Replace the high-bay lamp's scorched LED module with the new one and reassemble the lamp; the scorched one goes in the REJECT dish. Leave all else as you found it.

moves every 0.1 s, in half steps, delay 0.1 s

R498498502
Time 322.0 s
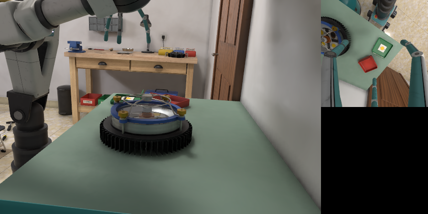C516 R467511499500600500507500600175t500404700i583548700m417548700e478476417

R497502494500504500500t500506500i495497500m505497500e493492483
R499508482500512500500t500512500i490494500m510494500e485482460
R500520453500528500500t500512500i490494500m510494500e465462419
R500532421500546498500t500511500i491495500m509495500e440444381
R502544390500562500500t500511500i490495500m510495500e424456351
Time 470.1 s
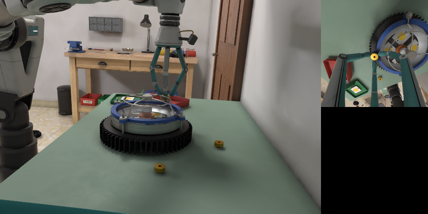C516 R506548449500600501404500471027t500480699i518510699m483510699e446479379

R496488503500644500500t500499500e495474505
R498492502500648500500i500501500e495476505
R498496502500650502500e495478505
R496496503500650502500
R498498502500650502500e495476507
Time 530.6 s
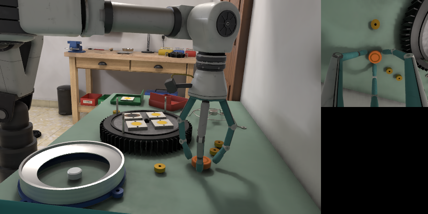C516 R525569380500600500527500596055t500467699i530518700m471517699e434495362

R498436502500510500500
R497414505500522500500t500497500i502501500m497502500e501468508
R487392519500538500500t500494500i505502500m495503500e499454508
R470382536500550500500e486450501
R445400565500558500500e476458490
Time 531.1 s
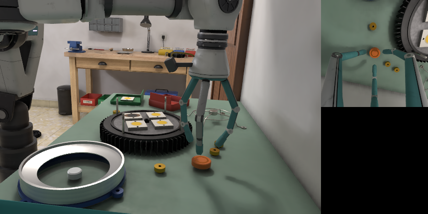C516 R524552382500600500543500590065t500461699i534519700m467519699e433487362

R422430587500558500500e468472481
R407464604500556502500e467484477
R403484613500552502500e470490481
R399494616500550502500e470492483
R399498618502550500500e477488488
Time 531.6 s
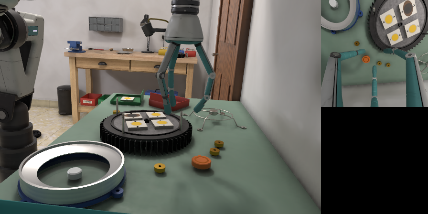C516 R508543400501600499572500569066t500461699i534520700m466520699e426483359

R399498616502550500500
R401498616502550502500
R404496611502548502500
R413500601502544502500
R434506575502536502500
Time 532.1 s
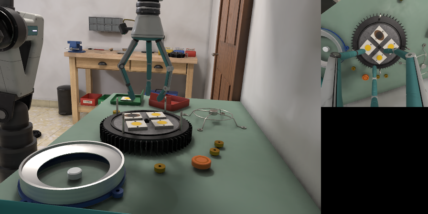C516 R488543424501600499592499540066t500461699i534520700m466520699e425479359

R456516549502526502500
R478514526500516502500
hold
R497500505
hold
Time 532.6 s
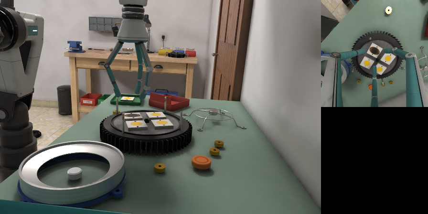C516 R481545432500600499597500525066t500461699i534520700m466520699e426479360

hold
R498520500502500500500
R498544502e494520489
R498570502e500532490
R500580502e502534489
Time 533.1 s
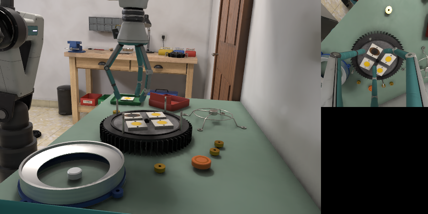C516 R481550432500600500597500525066t500461699i534520700m466520699e426481359

R498570502e503534493
R498552502e501524496
R498528502
hold
hold
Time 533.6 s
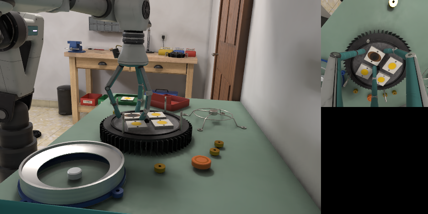C516 R481562432500600500597500525066t500461699i534520700m466520699e427485358

Rt500502500i497499500m502499500
Rt500508500i496498500m507496500
Rt500510500m508495500
Rt500504500i496498500m504498500
Ri498499500m502499500
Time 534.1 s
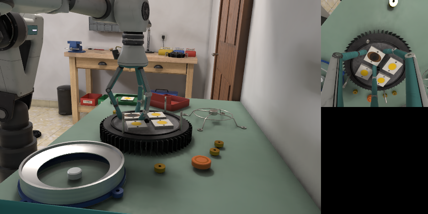C516 R482562432500600500597499525057t500468699i533518700m470517699e427485358

Rt500505499i491495498m508495498
Rt500511497i484491496m515492496
Rt500513497i481490495m519490495
Ri482490496
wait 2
R498480502500494500500
R498458502500482500500
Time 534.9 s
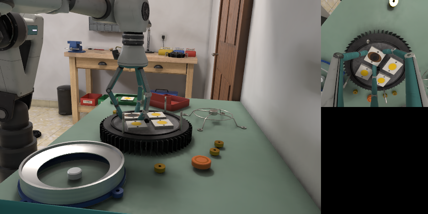C516 R481562432500600500597500526053t500470698i531517699m471516699e427485358

R498426502500448500500
R499406506500414500500
R503400516500386500500e507468515
R510408531500370500500i481492496e521470525
R519430551498362500500e537476536
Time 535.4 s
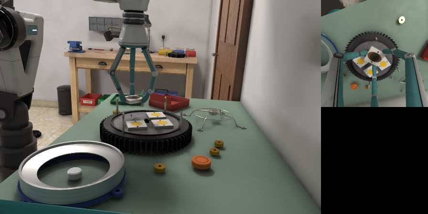C516 R483543435500600501558499581053t500470698i531517699m471516699e427479360

R527452572498360498500e558490550
R535482593500360498500e575500566
R540502611500360500500e583510574
R544516620500360500500e587518588
R547520624500360498500e584524591
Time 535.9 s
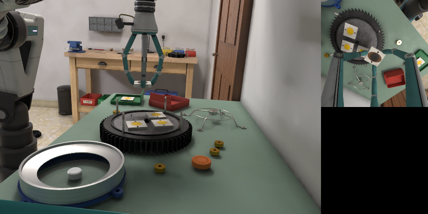C516 R490541452499600500471500596053t500470698i530518699m471516699e443478375

R547524624500360498500i482491496m519492496e578528594
R547522624502360498500e573532599
R547522624502360498500e568532604
R547522624502360498500e560530607
R547522624502360498500e555532612
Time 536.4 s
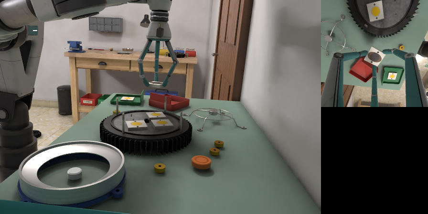C516 R501546480499600500401499517053t500470698i531518699m471517699e459484397

R545522624500362498500e548532617
R545524622500364498500e540532617
R543524616502368498500e531528612
R533526590502388498500
R521526559502414498500
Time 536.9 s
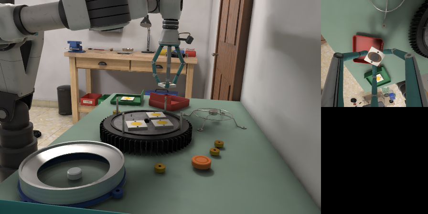C516 R510551502499600500422499437053t500470698i531518699m471517699e467489421

R509520529502448498500
hold
R499502504
R496498503500498498500
hold
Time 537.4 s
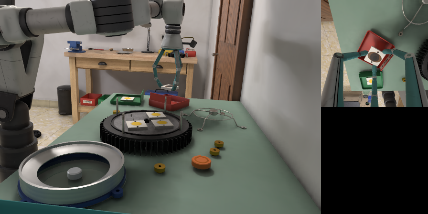C516 R511554505500600501439500421053t500470698i531518699m471517699e468492424

hold
R500522500500502500500i481492496m520492495
R500548498
R500574498498504500500
R500580498
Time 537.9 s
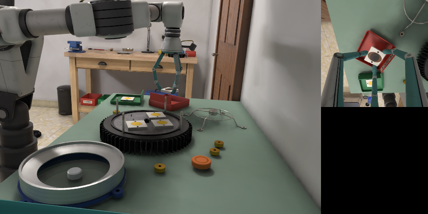C516 R512560505500600500438500421053t500471698i531518699m471517699e468495424

R498568500
R498552502e502526498
R498528502
hold
hold
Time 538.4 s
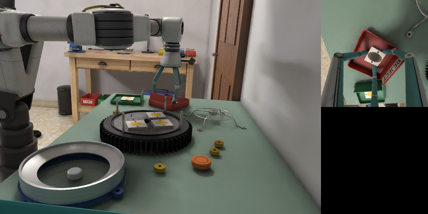C516 R512571505500600500437500422053t500471698i531518699m471517699e468500424

hold
Rt500507499i485494497m515494497
R498498502500498500500t500502499i495498499m505498499
Rt500499500i501500500m499500500
Rt500499500i501501500m499501500
Rt500498500i501501500m499501500
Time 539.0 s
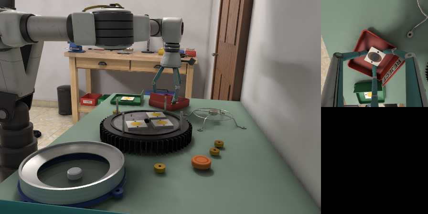C516 R512571505500600500438500421057t500469698i533519699m470518699e468500424

Rt500498500i501501500m498501500
Ri501501500
hold
R498490500t500497500
R498474500t500496501i499499500
R498456500500508500500
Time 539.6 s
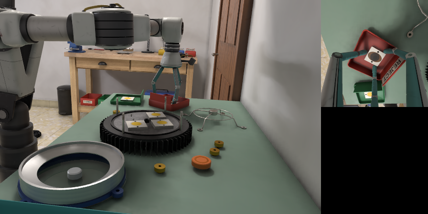C516 R512570505500600500438500421062t500465699i534520699m468519699e468500423

R498444502500522500500
R494438503500552500500t500499500
R491438504500588500500e497462505
R485440505500618500500t500496500i502501500m497502500e497458505
R479444506500634500500e494456499
